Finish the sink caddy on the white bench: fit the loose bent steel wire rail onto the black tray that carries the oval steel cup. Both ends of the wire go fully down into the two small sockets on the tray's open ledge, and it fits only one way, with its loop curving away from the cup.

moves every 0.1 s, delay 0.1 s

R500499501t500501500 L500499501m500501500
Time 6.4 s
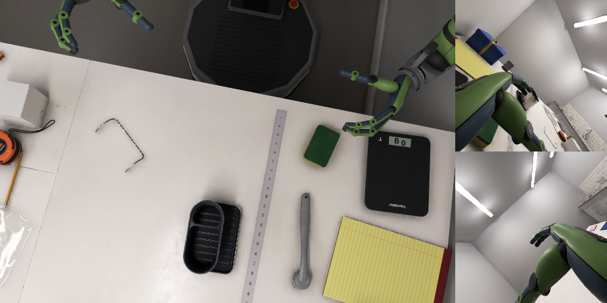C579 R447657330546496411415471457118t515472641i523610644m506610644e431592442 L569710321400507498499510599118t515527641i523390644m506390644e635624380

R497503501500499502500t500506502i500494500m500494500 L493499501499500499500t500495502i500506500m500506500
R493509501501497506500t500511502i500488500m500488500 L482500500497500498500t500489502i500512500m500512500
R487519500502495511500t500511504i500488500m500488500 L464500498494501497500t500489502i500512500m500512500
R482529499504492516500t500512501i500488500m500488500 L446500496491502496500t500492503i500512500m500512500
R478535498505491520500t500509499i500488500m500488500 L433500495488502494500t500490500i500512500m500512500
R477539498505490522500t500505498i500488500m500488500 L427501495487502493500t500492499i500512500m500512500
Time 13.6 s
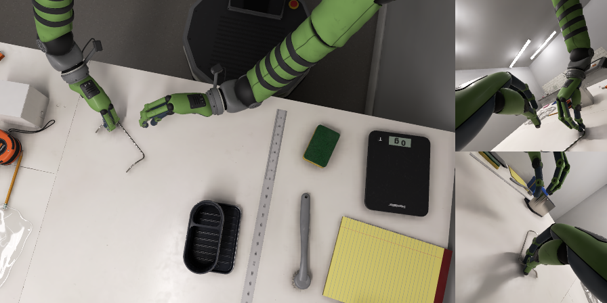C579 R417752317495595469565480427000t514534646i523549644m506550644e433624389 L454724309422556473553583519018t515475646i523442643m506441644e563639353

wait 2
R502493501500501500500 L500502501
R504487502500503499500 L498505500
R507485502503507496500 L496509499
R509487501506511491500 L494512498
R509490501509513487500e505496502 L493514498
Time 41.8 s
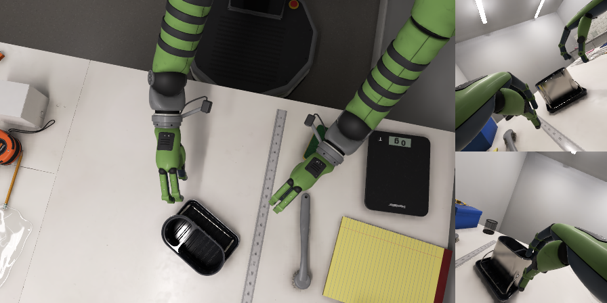C579 R474721270506582443493444418035t515511646i523562644m506560644e497626387 L533731263461579453551561560019t515476647i523442644m506442644e594629358

R511504510497488524500t500512501i500494500m500497500
R511504509497488524500t500502500i500497499m500498499
R511506509498489524500t500510501i499490497m499495498
R511506507497488523500t500503500i500499500m500499500
R510507507497488523500t500503500m500501501e530522503
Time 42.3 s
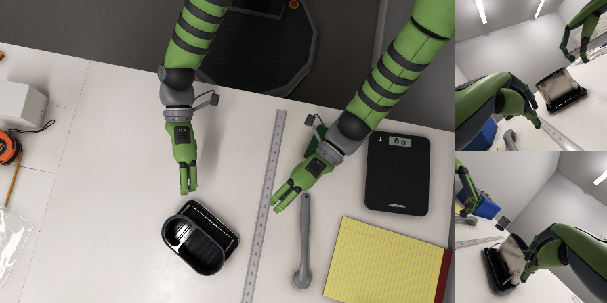C579 R477723273490580440521443421018t515523647i523555642m506557643e509631389 L533731263461579453551561560019t515476647i523442644m506442644e594629358

R510509506497488523500t500502499i500500501m500500501
R510510505497488524500t501514500i499492497m500496498
R509511504497488524500t500501500i500500499m500500499
R509511503497488524500i501504501m500502501
R507512502497488523500i501506502
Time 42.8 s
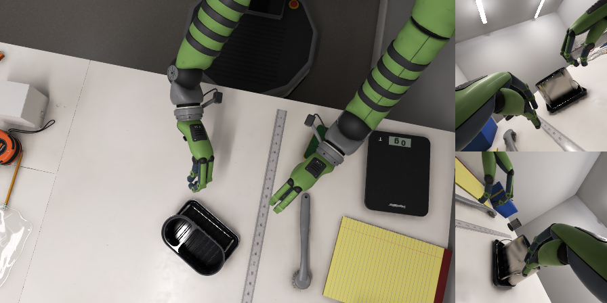C579 R480726274477572435550451429015t515526647i523556643m506557643e520641391 L533731263461579453551561560019t515476647i523442644m506442644e594629358

R507513501497488523500
R506514500497488523500e522534501
R505516499497488524500
R504516498497488524500
R503517497497488524500
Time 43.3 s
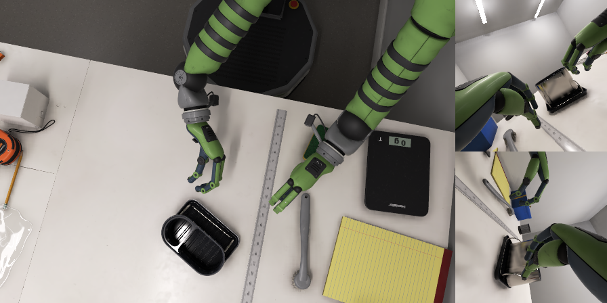C579 R482732273466559427576471442019t515524647i523558644m506558644e528653391 L533731263461579453551561560019t515476647i523442644m506442644e594629358

R502517495497489523500
R500520493498490520500
R498521491498492517500e503536493
R496522489e497531490
R495521488499497506500e494527489
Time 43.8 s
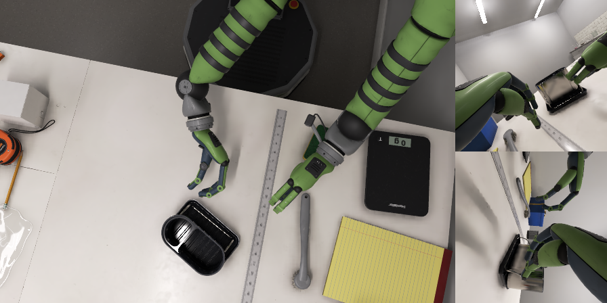C579 R482739270462549421586488451019t515524647i523558644m506558644e531666390 L533731263461579453551561560019t515476647i523442644m506442644e594629358

R495514491e494519491
hold
hold
R499500500
hold
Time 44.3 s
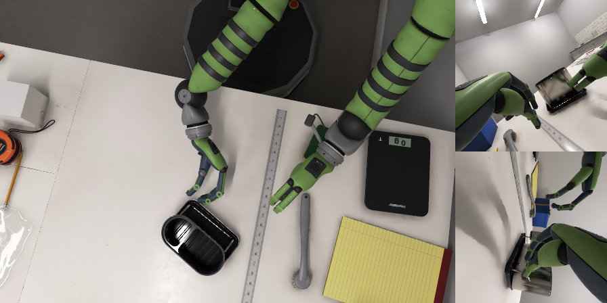C579 R481743267462548421587490452019t515524647i523558644m506558644e530671388 L533731263461579453551561560019t515476647i523442644m506442644e594629358

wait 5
R498498502
hold
hold
R499499501
hold
hold
R497501499
R495503496500499500500
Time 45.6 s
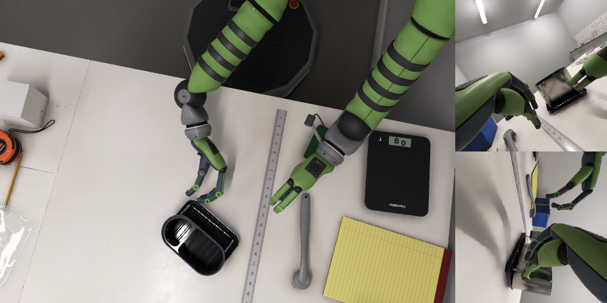C579 R481743267462548421587490452019t515524647i523558644m506558644e530671387 L533731263461579453551561560019t515476647i523442644m506442644e594629358

R492506492
R490507489500498500500
R490508488
R491507489
R493506491500499499500
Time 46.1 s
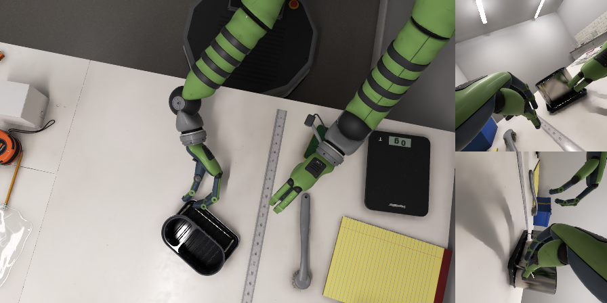C579 R478745263463548420588490454019t515524647i523558644m506558644e525674383 L533731263461579453551561560019t515476647i523442644m506442644e594629358

R494505493
hold
R498501498500499500500
hold
Rt500501499i500497500m500497499
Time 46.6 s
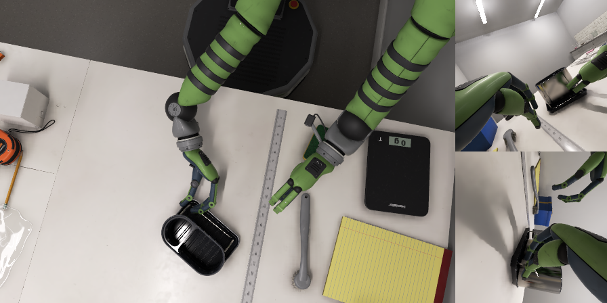C579 R477747260464548420588490454019t515524647i523558644m506558644e523675381 L533731263461579453551561560019t515476647i523442644m506442644e594629358

Rt500504499i500495500m500494499
Ri500495500m500495500
Rt500505500i500495500m500496500
Rt500505499i500495500m500495500
Rt500505500i500495500m500495500
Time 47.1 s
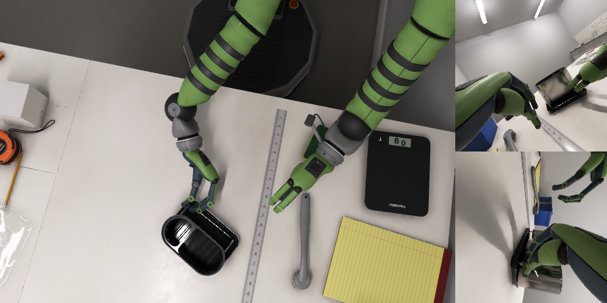C579 R477747260464548420588490455005t515530646i523551644m506551644e523675381 L533731263461579453551561560019t515476647i523442644m506442644e594629358

Rt500505499i500495500m500495500
Rt500503500i499498499m500499499
Rt500510500i498495497m500498498
Rt501516499i497492495m500496497
Rt501517498i498491495
Rm499494497
hold
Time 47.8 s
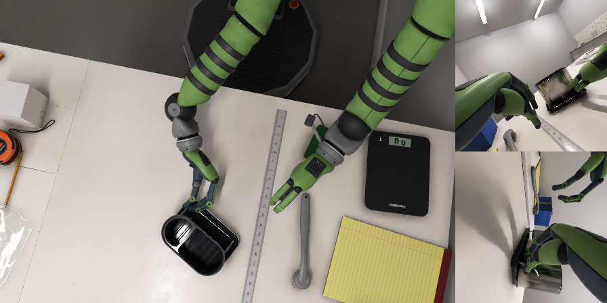C579 R477747260464548420588490455000t515534646i523549643m506550644e523675381 L533731263461579453551561560019t515476647i523442644m506442644e594629358

hold
R501492504t502515499m500494497
R504486507
R508478512503501497500
R510475516506501495500e507470510
R512475518510502490500
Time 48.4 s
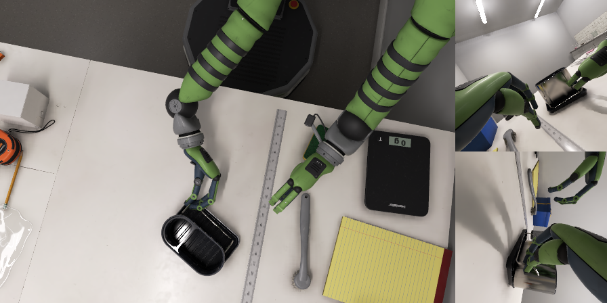C579 R479742263465550421588489454000t515534646i523549643m506550644e525669384 L533731263461579453551561560019t515476647i523442644m506442644e594629358

R510479519513502487500
R510483519515502485500
R509487520516502484500
R509490521517502484500
R507491522517503483500e479463501
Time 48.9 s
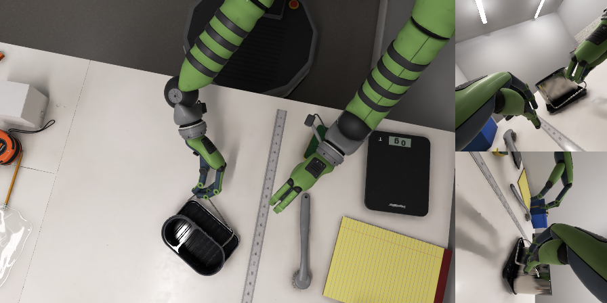C579 R484737272475572435584482448000t515535646i523549643m506550644e521652386 L533731263461579453551561560019t515476647i523442644m506442644e594629358

R507493523517503483500
R506494523517503483500
R506496524517502483500 L498498506
R504497524517502483500 L497499513
R502499525517502483500e475480497 L495499522499501501500
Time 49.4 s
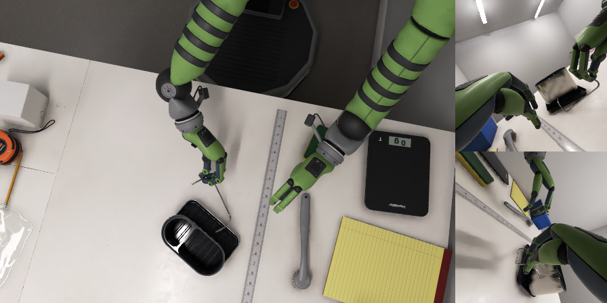C579 R487736281491588453577476441000t515535646i523549643m506550644e512640386 L532731265461579453551561560019t515476647i523442644m506442644e594629358

R501500525517502483500e476484496 L493500529498502502500
R500501525517502484500 L491500534497502503500
R499502524517502483500 L490501536497502503500
R497503523517502484500 L490501537497502503500
R497503523517502483500t502511499i498493498 L490501537497503503500
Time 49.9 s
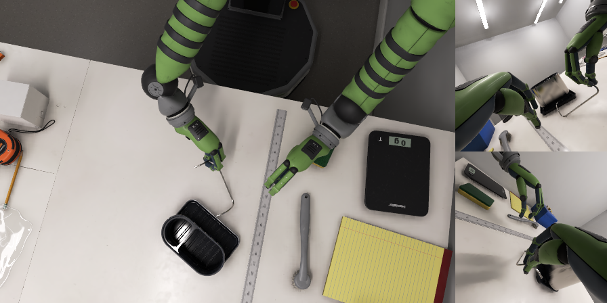C579 R488738291510596474570475433000t515536646i523547642m506549644e503634384 L529731277457576451550565557020t515476647i523442644m506442644e594626360

R496504522517502483500t502508499i499496499m500495497 L489501536497503503500
R494505522517503483500t501507499 L489502536497503503500
R494506521517503483500t500508499i499496499m500495498e475506487 L488503536497503503500
R493507519517503484500i499495499m500495498 L487504536497503504500
R492508517517502484500t499509499i499494498m500496499 L486505535497503504500
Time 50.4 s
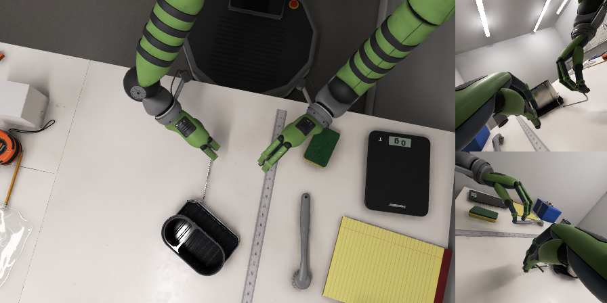C579 R487740300529595493562476426000t516539646i522546643m506546642e493634381 L525732289453572449550569552020t515476647i523442644m506442644e595625360

R492509516517502484500i499493498 L485506534496504504500
R492510514516502483500t500509499i499493497 L484507533496504505500
R492511512516502483500m500496499 L482509531495505505500
R493511509515502484500 L480512528495505506500
R493511507514502487500 L478514522494506507500
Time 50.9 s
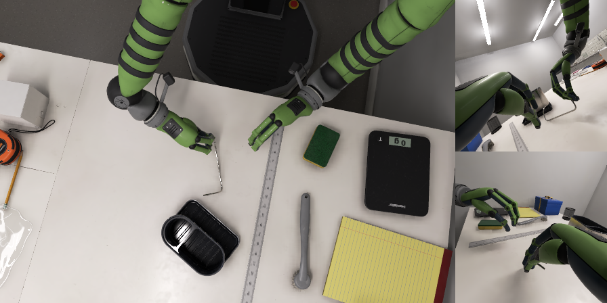C579 R486744306549586512555480419000t515539646i524546644m506546643e482639375 L518735301446566448548575546020t515476647i523442644m506442644e593630357

R495511505510502490500t501510499i498493497 L478516515494506507500
R497511504506501494500 L480515507494506507500
R499508503 L483513501495504505500
L487510498496503504500
Ri497492497 L492506498
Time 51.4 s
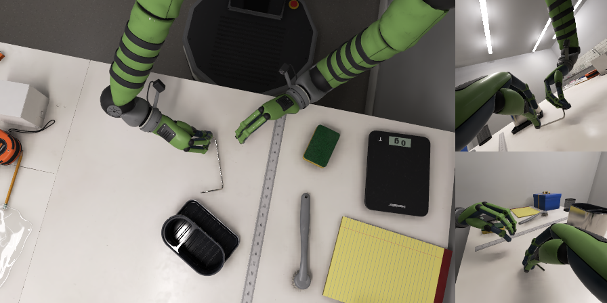C579 R485747307557580519553483417000t515539646i524546644m506545643e478644372 L510740304437558448544582537020t515476647i523442644m506442644e590641351

Rt501511499
Rm500496499 L499500500499501501500
hold
hold
hold
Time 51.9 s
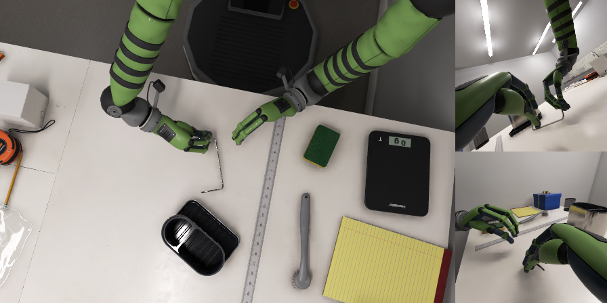C579 R485747307557580519553483417000t515538646i523546644m506545644e477644372 L509741304436556448543583535020t515476647i523442644m506442644e590643350

R498502501500500496500e495509496
R497504502500500492500t501512498i498491496e488515493
R495508502500501487500m499496498
R495509502500501483500
R495510502500501483500t500505500i499498498m500502499 L499499501
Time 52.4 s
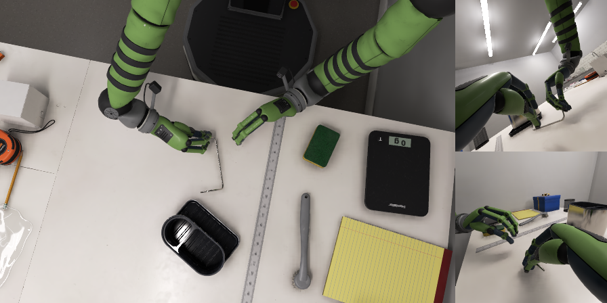C579 R484749307567572519549477416000t515538645i524545644m505545643e473649369 L509741304436556448543583535020t515476647i523442644m506442644e590643350

R495508501499501485500t500491501i500509499m501509500
R497506501t500481501i500518500m501516501
Rt500481501i500514500m500511500
R500499500500500498500i500511500m500512500
R501498499i499506500m500508500
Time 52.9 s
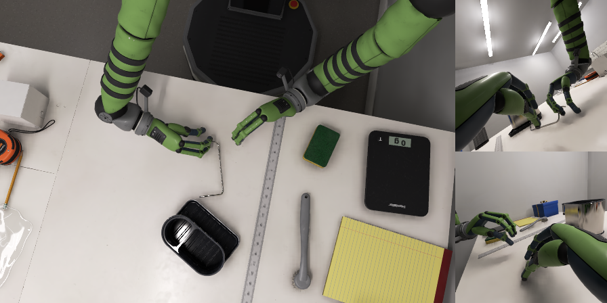C579 R484751307574565518546471416027t515520647i524562643m506561643e466655367 L509741304436556448543583535020t515476647i523442644m506442644e590643350

Ri499505500m500507500
hold
Rm500501500
Ri500499501m500499500
hold
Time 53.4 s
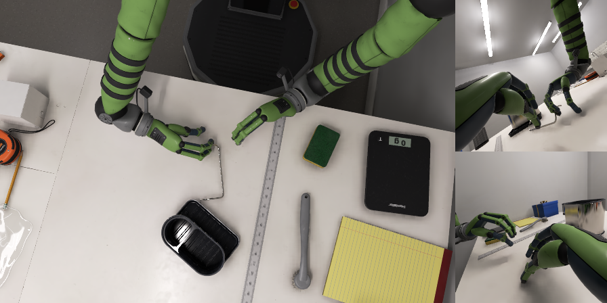C579 R484751307574564519546471416033t515518647i523566644m506567643e466655367 L509741304436556448543583535020t515476647i523442644m506442644e590643350

Ri500498501m500498501
Ri500498500m500498501
Ri500498499m500497500
hold
hold
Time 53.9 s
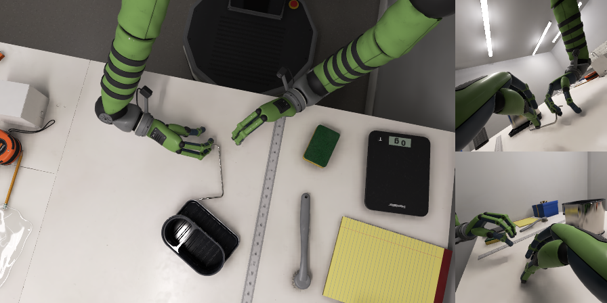C579 R484751307574564519546471416030t515518647i523564644m506564644e466655367 L509741304436556448543583535020t515476647i523442644m506442644e590643350

Rm500499500
L499499499
L496497491500500499500
Ri501500501 L492495481501500499500
L487493467501500498500
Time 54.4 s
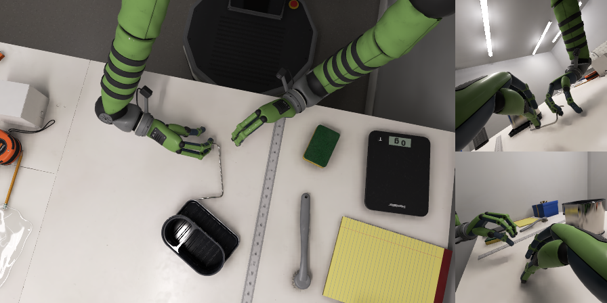C579 R484751307574564519546471416030t515518647i523563644m506563644e466655367 L508740301436556448544583535020t515476647i523442644m506442644e589643350

Rm500499499 L483491455502501498500
L480490448502501497500e483500499
Rm500500499 L478490444503502496500
Rm500501501 L478492443503501496500
Rm500501501 L478494442503502495500
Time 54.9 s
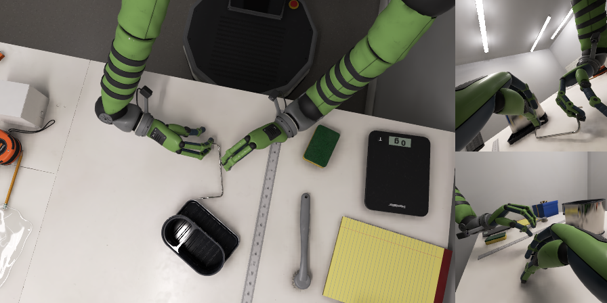C579 R484751307574564519546471416030t515518647i524563644m506563643e466655367 L501738282437560451548580537020t515476647i523442644m506442644e584643349

L480498442504502494500
L481504445505503493500
L484513454506503491500
L488522466506503490500
L493525480505503491500
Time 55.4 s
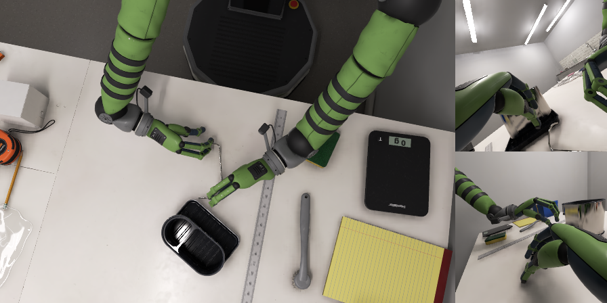C579 R484751307574564519546471416030t515518647i524563644m506564644e466655367 L494741262441569458557572540020t515476647i523442644m506442644e577650347

L497523491504502493500
L499515500
L499508505
L499503509
L499501512
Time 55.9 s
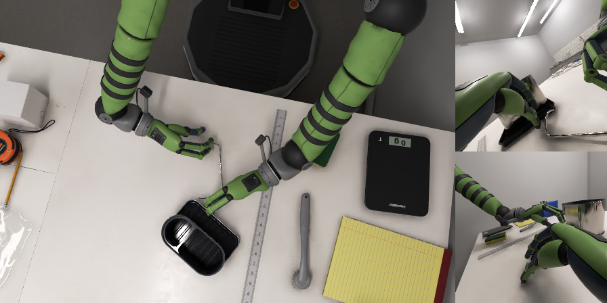C579 R484751307574564519546471416030t515518647i524563644m506564644e466655367 L493748262445574462561567542020t515476647i523442644m506442644e574654346

L499499513
L499499514
L498499513
Ri499501500 L498500512
L499500510
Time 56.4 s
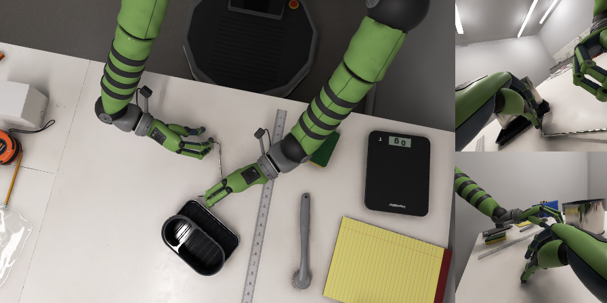C579 R484751307574564519546471416030t515518647i523563644m506564644e466655367 L493748266445574462561567542019t514476647i523442644m506442644e575652346

L500499508
hold
L500499503
hold
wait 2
R500498501i500498500m500499500 L500498501
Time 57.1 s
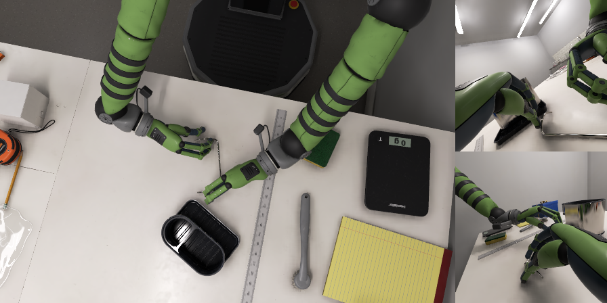C579 R484751307574564519546471416030t515518647i523563644m506563644e466655367 L493748267445574462561567542019t515476647i523442644m506442644e575651346

R500492501499501502500t500504500i500495500m500495500 L501491501499500502500
R501485501499503504500 L504483501498500503500
R503479502497506510500t500504500 L510472506496500506500
R504477503496509516500t500504500i500496499m500498499e531459517 L517465511495500507500
R505480504495511520500t500501500i500499500m500499500e540456521 L524462518494500508500
R506482504494512522500 L529464524495501508500
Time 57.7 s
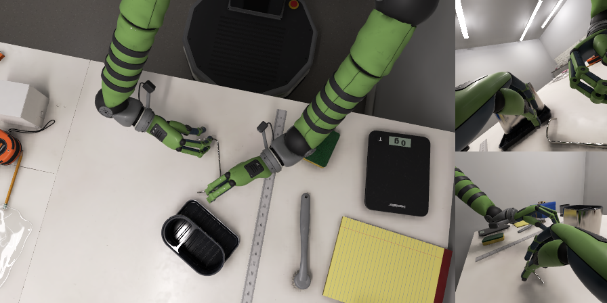C579 R485746307568572512544473414019t515524647i523557644m506558644e474643372 L496740269441570459558572539019t515476647i523442644m506442644e580645348

R507485504494512523500 L533469529495501508500
R507488503494513523500 L534473532496501507500
R508491503494513524500 L535477535496500506500e526478513
R508493503494513524500 L535479535496500505500e524479514
R508495504494513524500 L533482534497500505500
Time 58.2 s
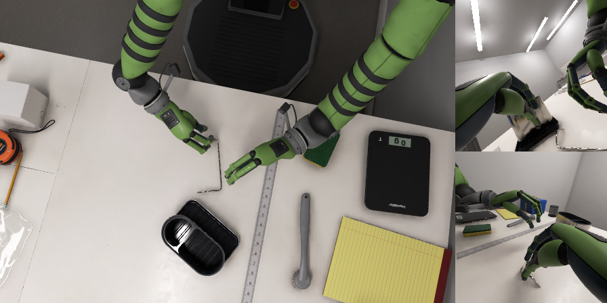C579 R486742306544590496536478409019t515523647i523558644m506558644e491629383 L508728280435561455550579534019t515476647i523442644m506442644e591636353

R508497503494512523500e557492530 L530485530498500504500
R508499503494513523500e560499530 L523489525498500503500
R507501503494513523500e563507530 L518492519499500502500
R507503503494513524500e565515532 L511495512
R507505503495513523500e565523532 L505497507500501501500
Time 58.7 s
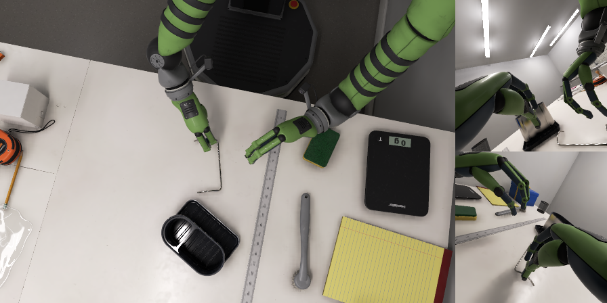C579 R487742307513598484526481405019t515523647i523558644m506558644e514628395 L518723290432556453547583532019t515476647i523442644m506442644e598631357

R506505502495512522500
R506505501495510519500
R504504501496508516500
R503504501497506512500
R501502501498504508500
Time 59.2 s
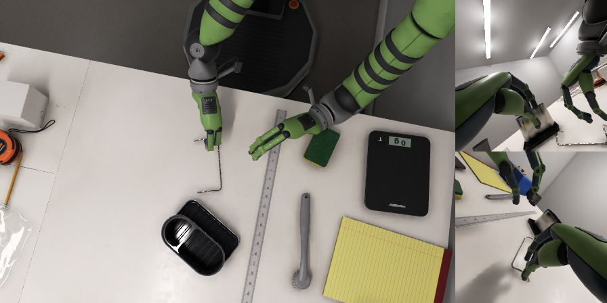C579 R488744307483596478517481403019t515523647i523558644m506558644e533638405 L519723291431556454546583532019t515476647i523442644m506442644e598631357

hold
hold
hold
hold
R500502501
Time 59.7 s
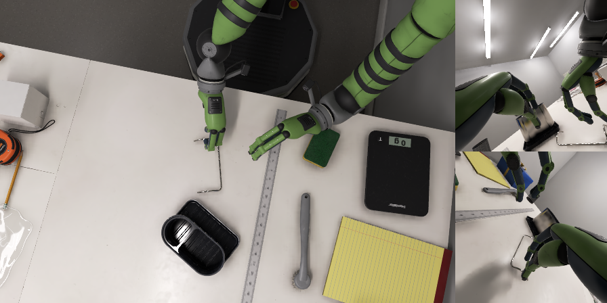C579 R488744306479595477516480403019t515523647i523558644m506558644e536640407 L519723291431556454546583532019t515476647i523442644m506442644e598631357

R500506501
R500511500500501500500
R499515500
R499516499499502500500
R499515500
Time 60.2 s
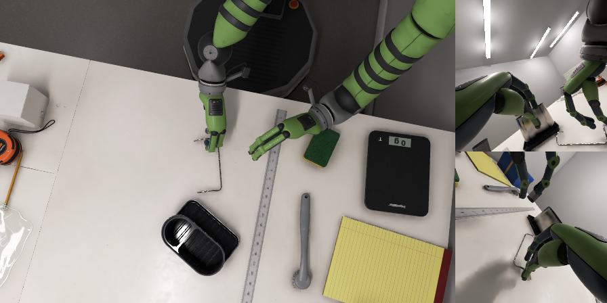C579 R488749306479595477515480403019t515523647i523558644m506558644e537644405 L519723291431556454546583532019t515476647i523442644m506442644e598631357

R499513500
R499509501
R499506501
hold
hold
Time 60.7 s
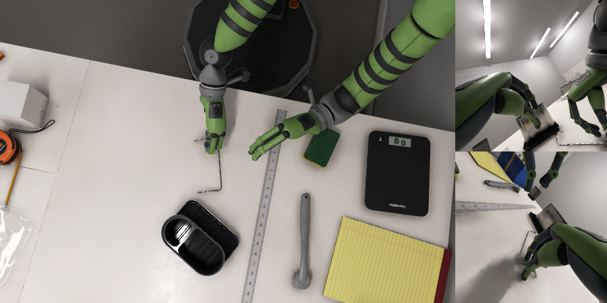C579 R488752306479595477514480403020t514523647i523558644m506558644e539648405 L519723291431556454546583532019t515476647i523442644m506442644e598631357

Rt501502500i500496500m500497500
Rt501504500i500494500m500494500
Rt501505500i500494500
Ri500494500m500494500
Rt500505500i500494500m500494500
Ri500494499m500494499
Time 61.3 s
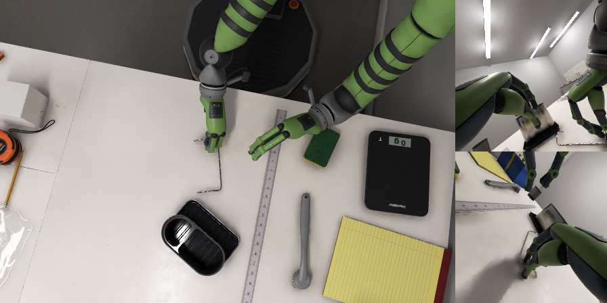C579 R488752306479595477514480403007t515527646i523549645m506549644e539648405 L519723291431556454546583532019t515476647i523442644m506442644e598631357

Rt500504499m500495499
Rt501502500m500499499
Rt501507500i499496498m500499499
Rt501512500i498493496m500497498
Rt501514500i498492496m500496498
Rt501514499i498492496m500495498
